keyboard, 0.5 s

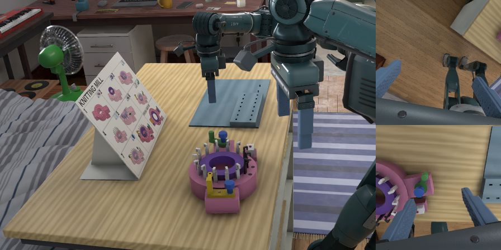R 10 608 1362, 0 100 0, 1 0 100, 70. L 138 413 766, 0 100 0, -11 0 99, 110. Base. Camera 800, -5 46 89, 100 10 0

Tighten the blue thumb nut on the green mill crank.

esc
